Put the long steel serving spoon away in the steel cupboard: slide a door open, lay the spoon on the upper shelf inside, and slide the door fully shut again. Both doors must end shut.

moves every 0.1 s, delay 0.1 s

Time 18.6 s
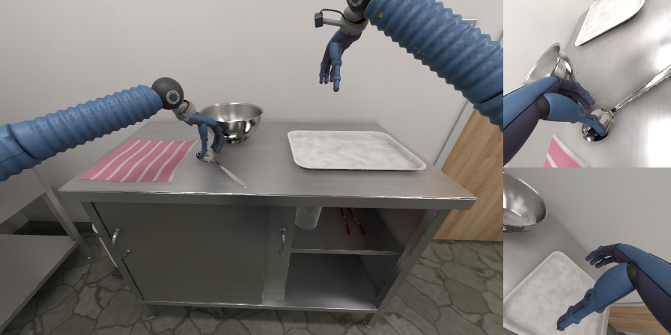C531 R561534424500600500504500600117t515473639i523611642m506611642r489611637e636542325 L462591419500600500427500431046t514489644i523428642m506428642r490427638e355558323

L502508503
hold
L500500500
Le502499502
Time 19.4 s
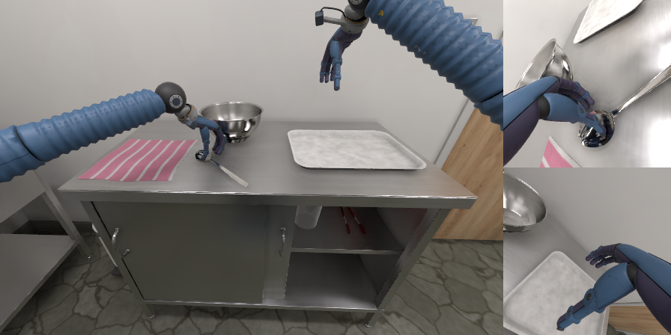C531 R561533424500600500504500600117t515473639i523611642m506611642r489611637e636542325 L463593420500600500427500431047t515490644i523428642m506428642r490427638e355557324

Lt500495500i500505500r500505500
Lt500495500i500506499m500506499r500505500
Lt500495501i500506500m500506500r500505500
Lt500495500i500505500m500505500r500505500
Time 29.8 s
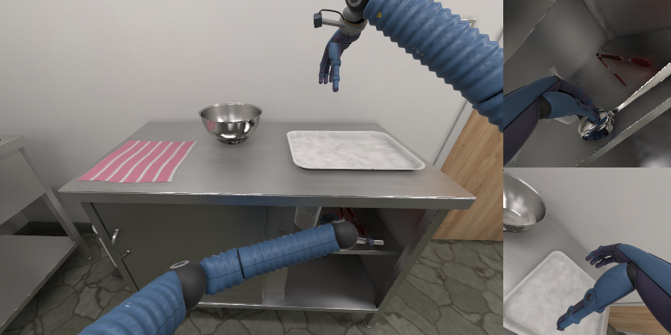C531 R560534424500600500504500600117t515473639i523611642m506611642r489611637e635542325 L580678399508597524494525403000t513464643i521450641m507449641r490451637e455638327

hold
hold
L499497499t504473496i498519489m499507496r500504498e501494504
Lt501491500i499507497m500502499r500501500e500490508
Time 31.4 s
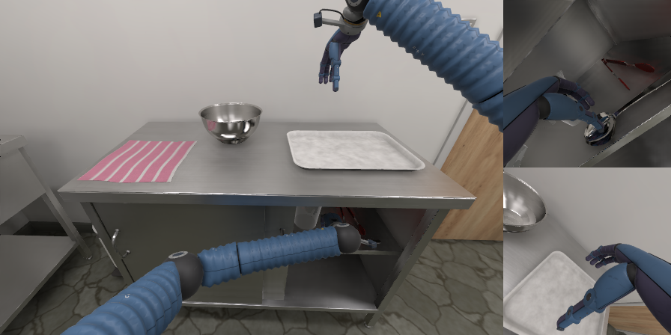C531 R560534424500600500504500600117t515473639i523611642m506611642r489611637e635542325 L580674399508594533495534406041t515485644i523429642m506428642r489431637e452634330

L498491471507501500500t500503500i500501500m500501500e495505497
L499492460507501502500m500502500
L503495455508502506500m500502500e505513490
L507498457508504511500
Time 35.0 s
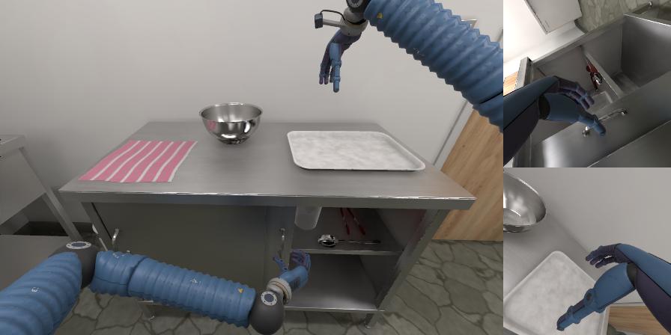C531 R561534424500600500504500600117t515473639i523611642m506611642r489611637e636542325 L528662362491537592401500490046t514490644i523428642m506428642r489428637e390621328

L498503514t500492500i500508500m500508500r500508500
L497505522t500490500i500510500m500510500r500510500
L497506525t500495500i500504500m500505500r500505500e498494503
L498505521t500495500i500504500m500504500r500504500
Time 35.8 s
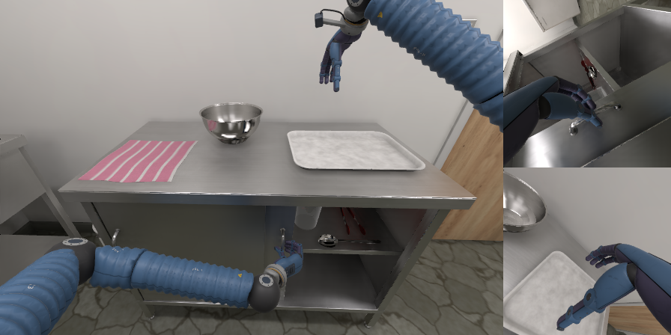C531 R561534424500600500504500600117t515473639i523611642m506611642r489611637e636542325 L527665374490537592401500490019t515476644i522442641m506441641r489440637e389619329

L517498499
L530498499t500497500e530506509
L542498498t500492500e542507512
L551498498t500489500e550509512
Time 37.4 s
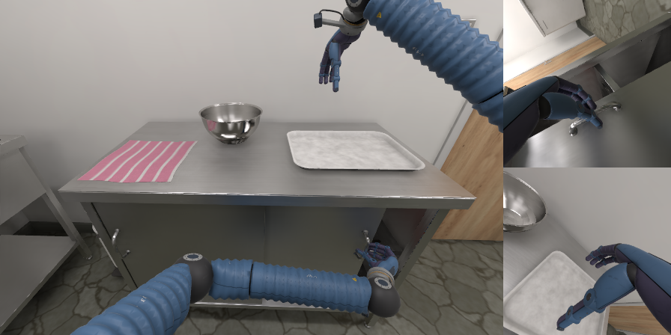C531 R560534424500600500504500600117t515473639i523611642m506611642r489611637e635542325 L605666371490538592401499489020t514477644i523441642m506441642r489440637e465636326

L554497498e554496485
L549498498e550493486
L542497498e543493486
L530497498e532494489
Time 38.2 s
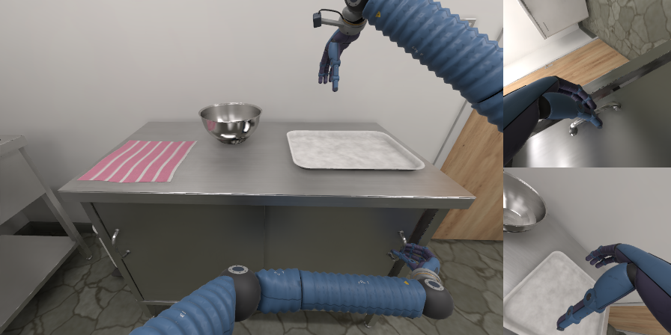C531 R560534424500600500504500600117t515473639i523611642m506611642r489611637e634542326 L630665370490537592401500490020t515476644i523441642m506441642r489440637e490632319

L507498499t500494500
L506498499
L505497500
L505497500
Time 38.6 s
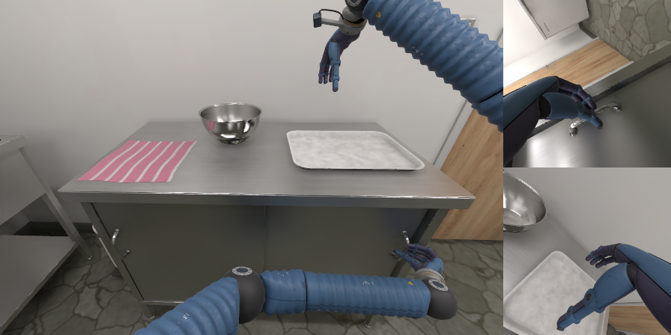C531 R560534424500600500504500600117t515473639i523611642m506611642r489611637e634542326 L633666370490537592401500490021t515478644i523441642m506443641r490442637e492632318

L506497500m500497501r500498501
Lt501491500r500497501
Lr500495502
Lt501489500m500495502
Lt501488500m500494502r500494502
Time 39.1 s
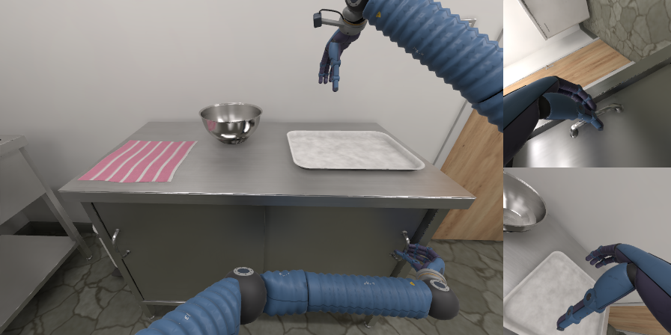C531 R560534424500600500504500600117t515473639i523611642m506611642r489611637e634542326 L634665370491537592400500490023t515480644i523441642m506443641r490443637e493632317

L503498500t501491500i500497500m500490502r499490502
L500497499t501495500i500493500m499486501r499488501
L498497498t501500500i500490500m499483500r499487501
L499498493t501506500i500489500m499481500r500485500
L500498486t501509500m500483501r500483500
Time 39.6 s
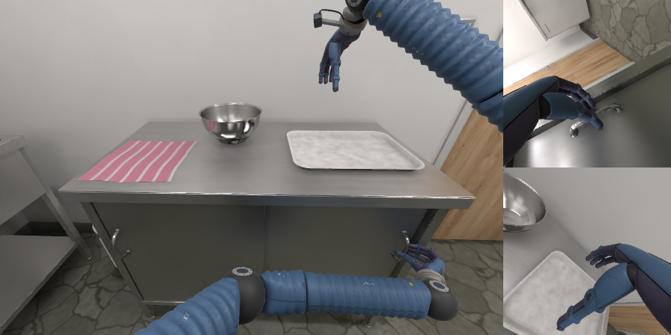C531 R560534424500600500504500600117t515473639i523611642m506611642r489611637e634542326 L633665369491537592400500491030t515479644i523434642m506432641r489434637e492632317

L502499476t500510500m500489501r500486499e506504493
L503499468m501500500r500496500e507507490
L502499467t499504499m501508500r500506500
L501499476m500509500r500508500
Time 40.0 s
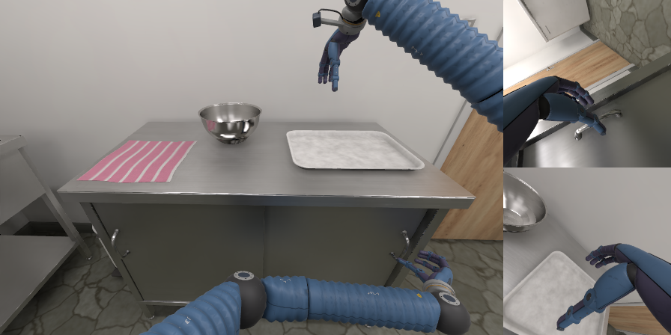C531 R559534424500600500504500600117t515473639i523611642m506611642r489611637e634542326 L634666360491537592401500490053t515490644i523426642m506417642r489417637e493634315

L501498489r500506500
hold
Lt500501500
hold
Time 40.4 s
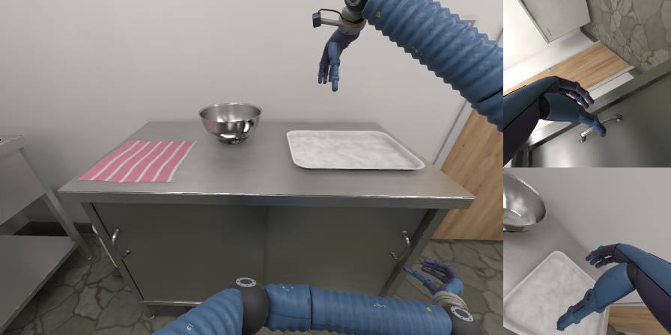C531 R560534424500600500504500600117t515473639i523611642m506611642r489611637e634542326 L634666354491537592401500490049t515490644i523426642m506426642r489425637e494636313

L499498499
hold
L498498500
hold
L498498500
hold
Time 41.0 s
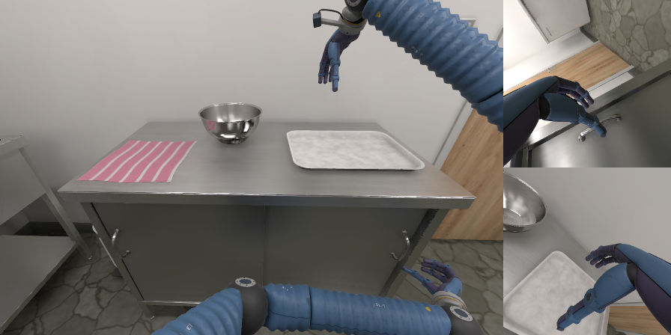C531 R560534424500600500504500600117t515473639i523611642m506611642r489611637e634542326 L634666355491537592401500490050t515491644i523426642m506426642r489425637e493636313

L499498499
hold
hold
hold
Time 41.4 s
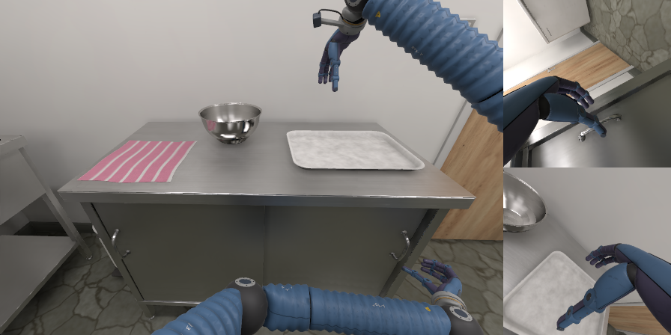C531 R560534424500600500504500600117t515473639i523611642m506611642r489611637e634542326 L634666354490537592401500490050t515491644i523426642m506426642r489425637e493636313

hold
hold
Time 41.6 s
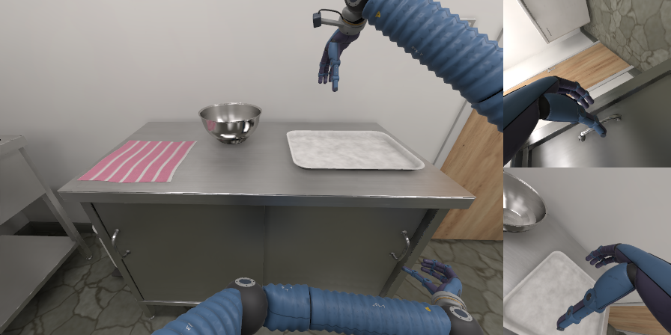C531 R560534424500600500504500600117t515473639i523611642m506611642r489611637e634542326 L634666354490537592401500490050t515491644i523426642m506426642r489425637e493636313

hold
hold
hold
hold
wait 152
done
